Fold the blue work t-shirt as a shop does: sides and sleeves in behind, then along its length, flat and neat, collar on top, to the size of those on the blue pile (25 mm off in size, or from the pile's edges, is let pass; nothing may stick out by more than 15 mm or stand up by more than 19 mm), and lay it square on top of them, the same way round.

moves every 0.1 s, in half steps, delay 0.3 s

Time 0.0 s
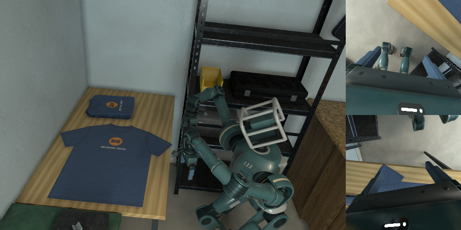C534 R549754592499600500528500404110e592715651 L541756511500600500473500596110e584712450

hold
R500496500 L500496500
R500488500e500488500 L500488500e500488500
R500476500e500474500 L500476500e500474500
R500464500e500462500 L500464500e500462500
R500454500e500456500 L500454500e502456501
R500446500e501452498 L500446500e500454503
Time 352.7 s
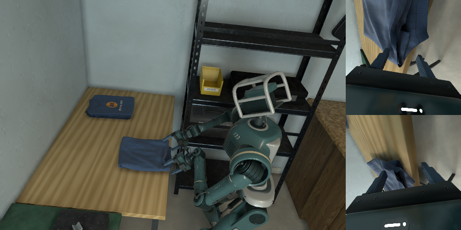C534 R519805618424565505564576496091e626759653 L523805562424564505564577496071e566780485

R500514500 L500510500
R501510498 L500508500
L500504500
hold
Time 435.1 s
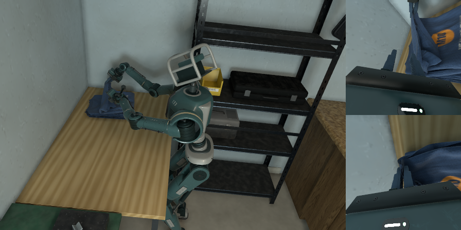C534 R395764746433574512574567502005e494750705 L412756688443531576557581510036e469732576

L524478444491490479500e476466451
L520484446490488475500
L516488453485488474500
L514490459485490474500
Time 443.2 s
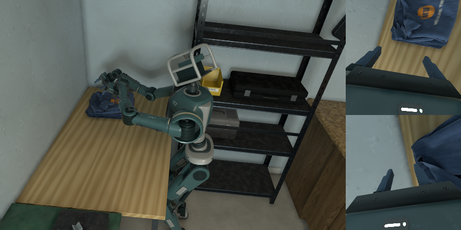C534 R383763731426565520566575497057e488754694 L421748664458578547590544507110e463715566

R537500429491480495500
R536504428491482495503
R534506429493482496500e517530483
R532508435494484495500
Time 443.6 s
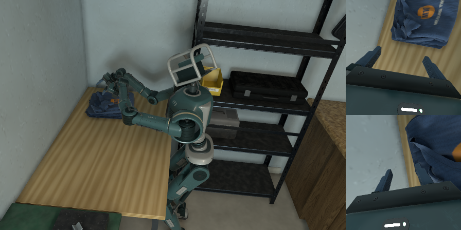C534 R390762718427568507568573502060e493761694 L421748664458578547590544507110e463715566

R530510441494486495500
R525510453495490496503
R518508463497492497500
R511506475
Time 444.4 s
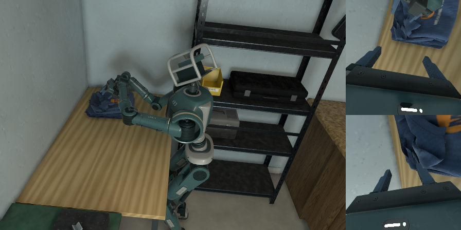C534 R400764699430571492570571508066e499769689 L421748664458578547590544507110e463715566

R501502496
R504504493
R503508487
R504510483
R505514478
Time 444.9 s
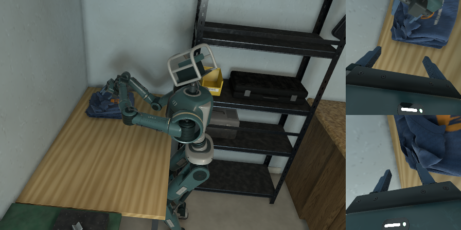C534 R401765698430571492570571508066e499770689 L421748664458578547590544507110e463715566

R507516477500502500500
R507520474
R505524475e511518478
R503526479
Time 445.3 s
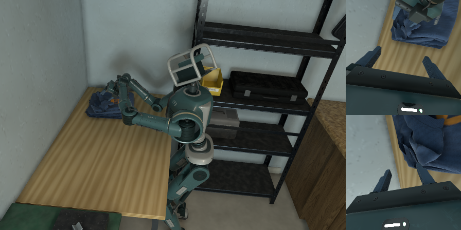C534 R402767694430571493570571508066e501772687 L421748664458578547590544507110e463715566

R500528479500502500500
R499530483
R499532486500502500500
R498532487
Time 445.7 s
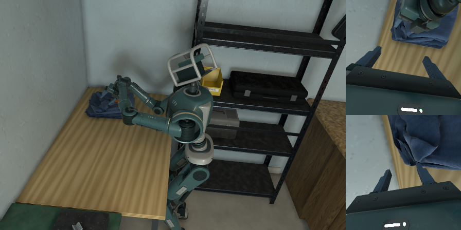C534 R403772690430571493570571508066e504775683 L421748664458578547590544507110e463715566

R493532489500502500500
R487530491
R481524492
R474516496
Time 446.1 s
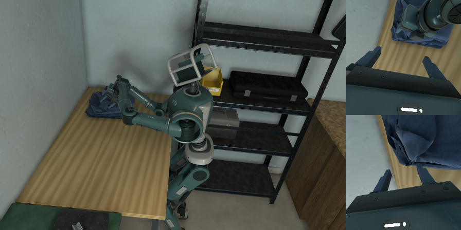C534 R402778687430571494570571507066e506778681 L421748664458578547590544507110e463715566

R470510498
R464504498
R464500498
R464500498
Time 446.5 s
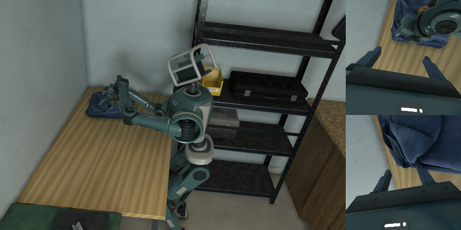C534 R398783686430571494571571506066e503776680 L421748664458578547590544507110e463715566

R466500497
R466500497
R466500500
R466500500e474482488
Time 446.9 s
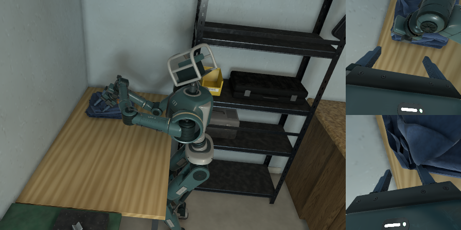C534 R389784685430571494571570506066e497772679 L421748664458578547590544507110e463715566

R466500497
R466500497
R466500500
R466500500
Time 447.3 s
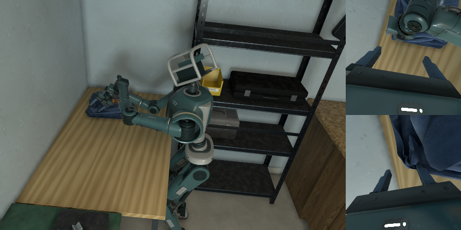C534 R383784685430571494571571506066e491768677 L421748664458578547590544507110e463715566

R467500498
R472500499
R477502499
R484500500499502502500
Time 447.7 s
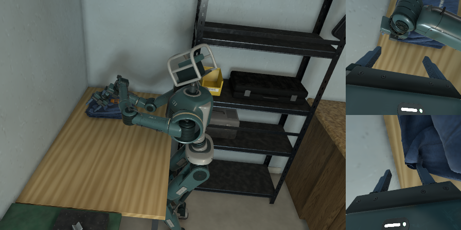C534 R375784684430571494571570506066e486762676 L421748664458578547590544507110e463715566

R489500501
hold
R497500500
hold
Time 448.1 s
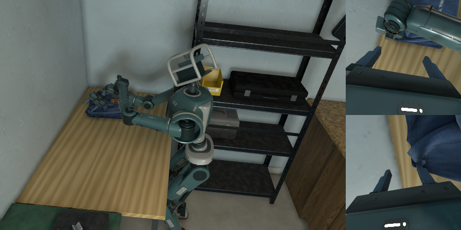C534 R371784684429571494570571506066e483759676 L421748664458578547590544507110e463715566

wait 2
R500492500
R502482501
R503470503
R507462504
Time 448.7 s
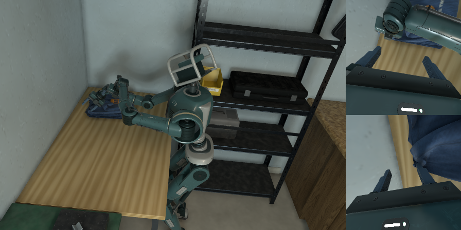C534 R370783684429571494570571505066e483758675 L421748664458578547590544507110e463715566

R517456504
R530456508500498500500
R542462512
R551468517500498500497
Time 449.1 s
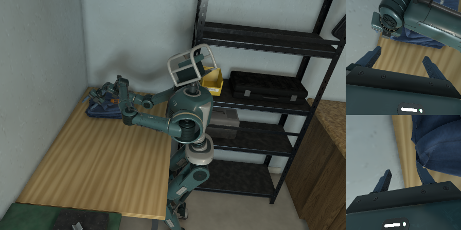C534 R372777685429570494570571505066e483758677 L421748664458578547590544507110e463715566

R557478520
R560486520501498498500e535530514
R561496518500496500500e536532513
R564500518e542534515
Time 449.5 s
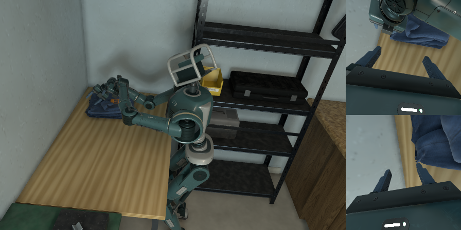C534 R383769688429570494570571506063e489764681 L421748664458578547590544507110e463715566

R564504518e544532517
R562502517500498500500e545528515
R562504517e546528513
R561508515499498502497
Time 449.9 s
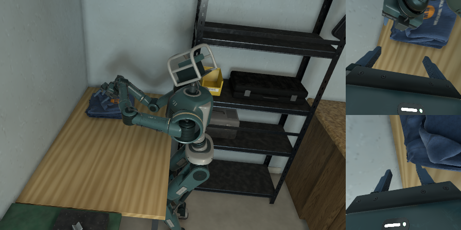C534 R396768692429570493570571508063e498771684 L421748664458578547590544507110e463715566

R556516514
R551524512500500503500
R539530510
R527532505
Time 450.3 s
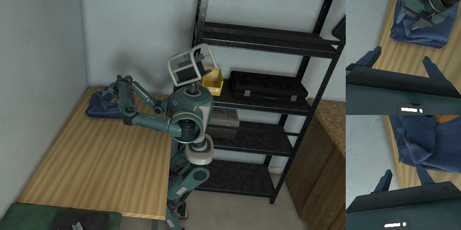C534 R407769695428569492569572508060e508777687 L421748664458578547590544507110e463715566

R517526504499500502500
R513520503
R507510501
R503504500
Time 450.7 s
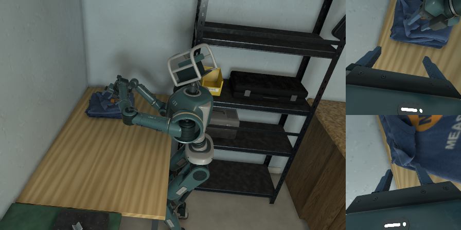C534 R415775697428568492568573508060e516781687 L421748664458578547590544507110e463715566

hold
hold
R499502502
R497506503
R496510505
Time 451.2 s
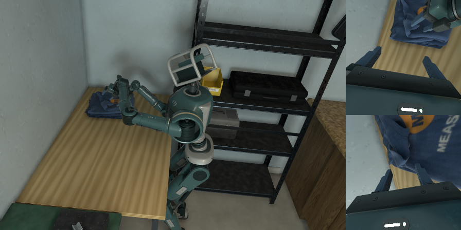C534 R416778697427568492568573508060e518782687 L421748664458578547590544507110e463715566

R496514505
R492514506e495502493
R488514505
R482512506
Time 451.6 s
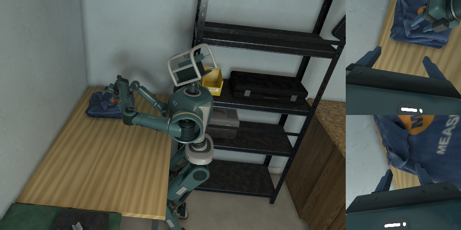C534 R416779698427568492568573508060e518782687 L421748664458578547590544507110e463715566

R478508505
R476504503
R477504502
R476502500
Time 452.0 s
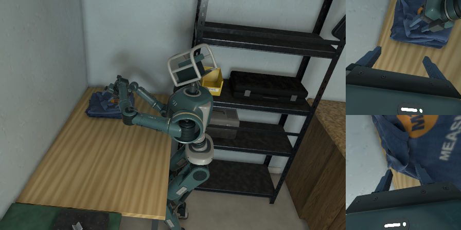C534 R412782699427568492568573508060e516781686 L421748664458578547590544507110e463715566

R476502500
R476502500
R479502500
R480500502
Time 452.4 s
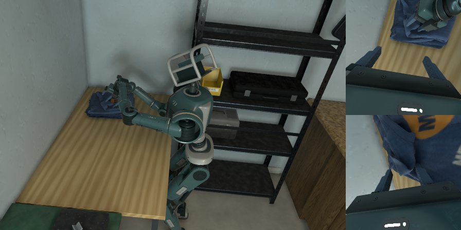C534 R406782699427568492568573508060e512779686 L421748664458578547590544507110e463715566

R484502500
R487500500
R491500498
R496500499
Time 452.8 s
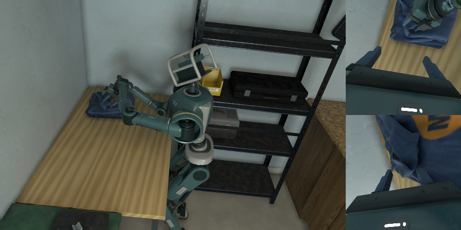C534 R402783699427568492568573508060e509778686 L421748664458578547590544507110e463715566

hold
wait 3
R499500504
R498502509
R495502512
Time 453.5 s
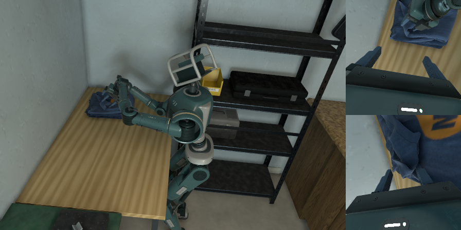C534 R402783699427568492568573508060e508777686 L421748664458578547590544507110e463715566

R495502512
R497500510
R497502510
R497502510
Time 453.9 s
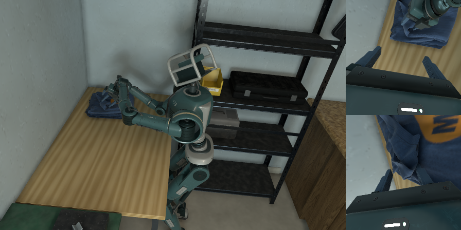C534 R401783701427568491568573508060e507776687 L421748664458578547590544507110e463715566

R497502510
hold
hold
hold
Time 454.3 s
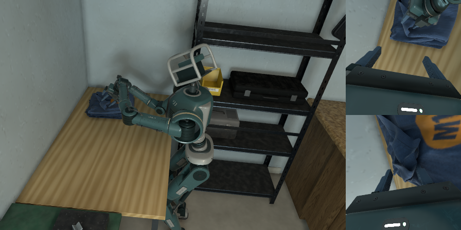C534 R400783703427568492568573508060e507776688 L421748664458578547590544507110e463715566

R503502500501500498488
R504504498501500498476
R506504500
R506504500500500497477
R506504500
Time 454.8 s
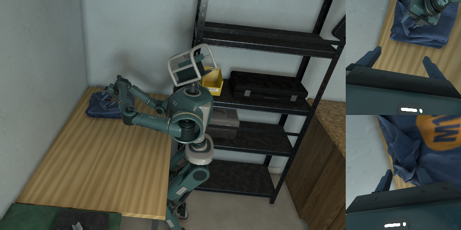C534 R400784703428569492568573508047e507776688 L421748664458578547590544507110e463715566

R503502500500500497490
R504504498500500500490e500502494
R504502498500500500491e501502493
R506504500500500497493e501502496
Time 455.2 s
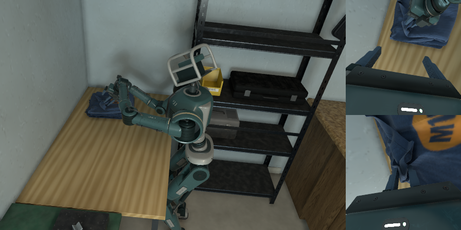C534 R402785703429570492569572508020e507776688 L421748664458578547590544507110e463715566

R504504501500500497495
hold
hold
hold
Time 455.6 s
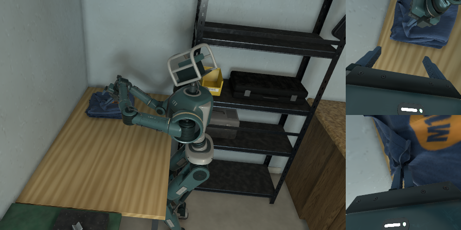C534 R402785703430570492570571508004e508776687 L421748664458578547590544507110e463715566

R500500500500500500490
hold
hold
hold
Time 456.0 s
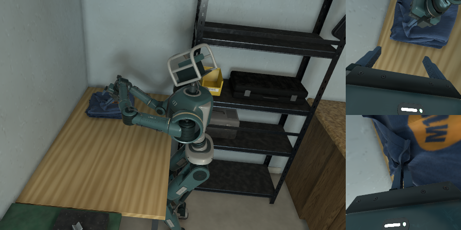C534 R403785703430571492570571508004e508776687 L421748664458578547590544507110e463715566

R500496497
R498492496
R495488493501500498500
R494484492501502498500
R491480489
R490480487501502498500
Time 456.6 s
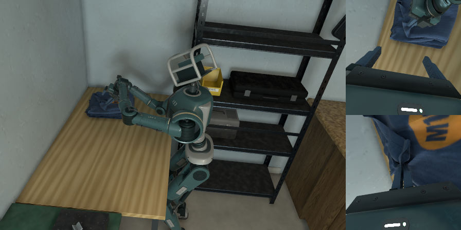C534 R402784702430571492570571508004e507776687 L421748664458578547590544507110e463715566

R487482484501504498500
R484484481501504498500
R481490479503504500500
R480494477503504500500
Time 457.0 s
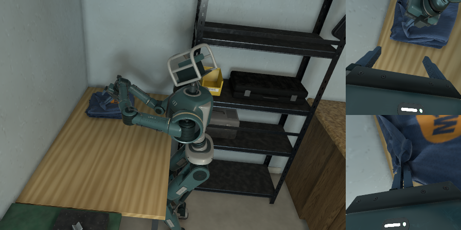C534 R401780700430572494571570508004e504774686 L421748664458578547590544507110e463715566

R478498476503506497500
R479496479503506497500
R477496478503506500500
R479500479
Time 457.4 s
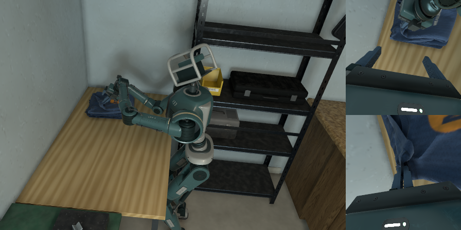C534 R397779696431572497572569506004e500773683 L421748664458578547590544507110e463715566

R477502480502504501500
R476506482501504498500
R479512482501504498500
R480516486
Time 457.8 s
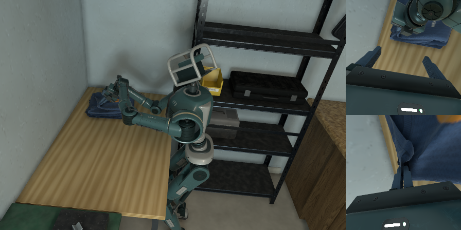C534 R392778691431573501573569505004e497771680 L421748664458578547590544507110e463715566

R485516490502502501500
R487514491
R491510492
R494508495500502500500
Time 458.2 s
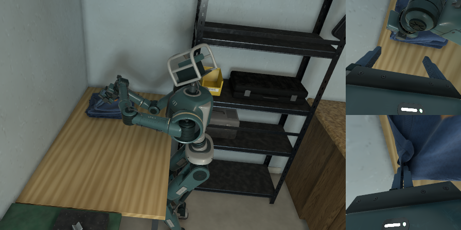C534 R387781688432573503573568504004e494770678 L421748664458578547590544507110e463715566

R496504499
hold
hold
hold
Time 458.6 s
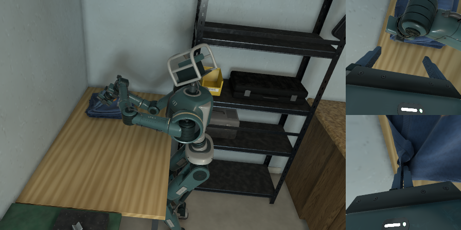C534 R386783686432573504573568504004e494770677 L421748664458578547590544507110e463715566

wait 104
R500500500500500500512
hold
hold
hold
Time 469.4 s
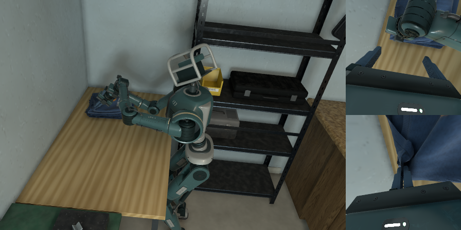C534 R386783686432573504573568504007e494770677 L421748664458578547590544507110e463715566

R500500500500500500507
R497498500
R494494500500500500514
R489490501
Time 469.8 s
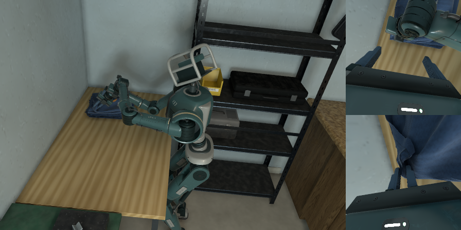C534 R386783686432573504573568504023e494770677 L421748664458578547590544507110e463715566

R484488500500500500510
R479492500
R476498500
R473504501497498500500
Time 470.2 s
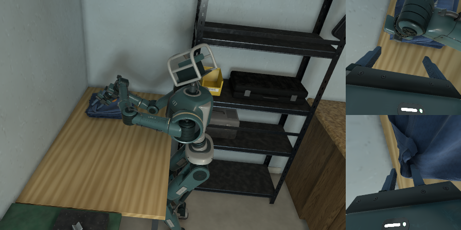C534 R384781687432573504573568504042e491768677 L421748664458578547590544507110e463715566

R472506502
R470508501497498500500
R470508501
R470506501499498502500
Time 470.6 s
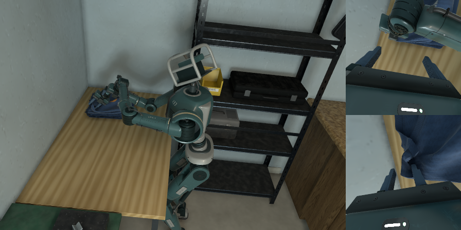C534 R378782687432573503573568503042e487764676 L421748664458578547590544507110e463715566

R473504501
R476504500499500502500
R480504502499500502500
R486502501
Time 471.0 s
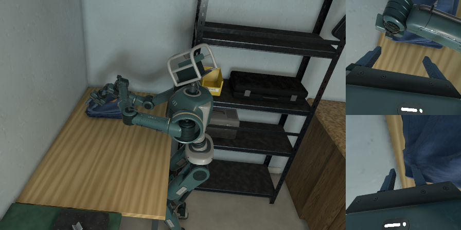C534 R372783687431573501573569504042e483758676 L421748664458578547590544507110e463715566

R490502499
R494500500
hold
R502500501499500502500
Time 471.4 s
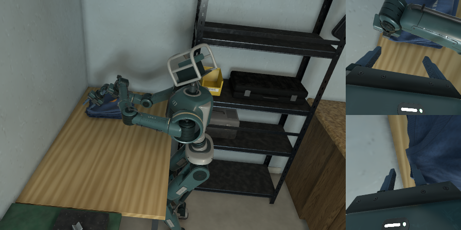C534 R368783687431572501572569503042e480755675 L421748664458578547590544507110e463715566

R500500500
hold
hold
hold
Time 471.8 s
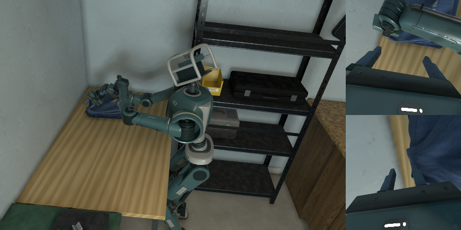C534 R368784687430572500572570503042e480755675 L421748664458578547590544507110e463715566

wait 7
R502490501
R502478501
R505464504
R509456508501500498504e499498502
R517448517e499498507
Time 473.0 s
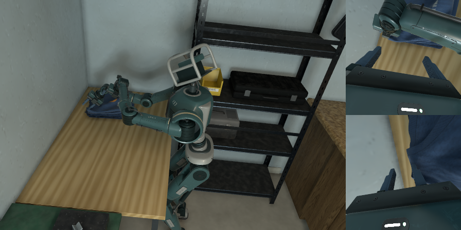C534 R368781687430572500572570503042e480755676 L421748664458578547590544507110e463715566

R523446528500498494509
R530448542499498492500
R535452548499500489508
R538458554500500487500
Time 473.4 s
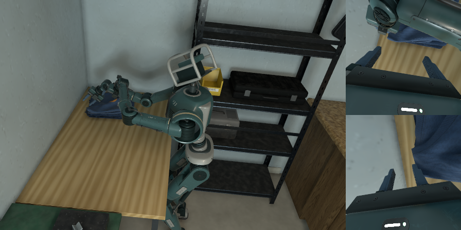C534 R371773689431572501572569503050e480754678 L421748664458578547590544507110e463715566

R538462557499498486508
R540462558498498487500
R543462558499500486507
R544462556499500486500
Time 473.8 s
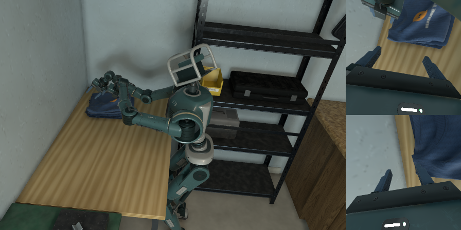C534 R379762701438579500579562504070e480749685 L421748664458578547590544507110e463715566

R544464556499500486508
R544466556499498486500
R544470556500498484506
R544472556500500484500
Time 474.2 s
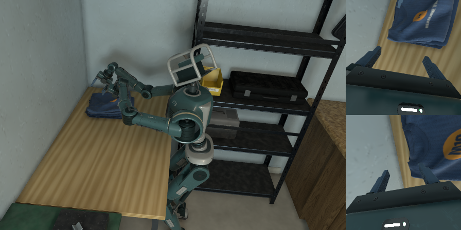C534 R387755712445584499584555504081e481743692 L421748664458578547590544507110e463715566

R542476552500500484505
R539480547499498486500
R534484540499498489503
R526488531499500492500
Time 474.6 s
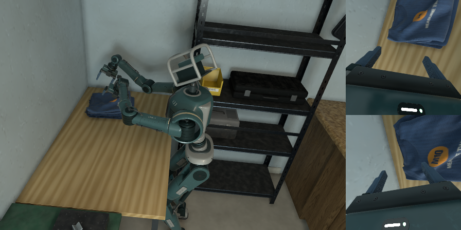C534 R396749724455589498589545504095e482736699 L421748664458578547590544507110e463715566

R517492523501500493500
R509496511
hold
hold
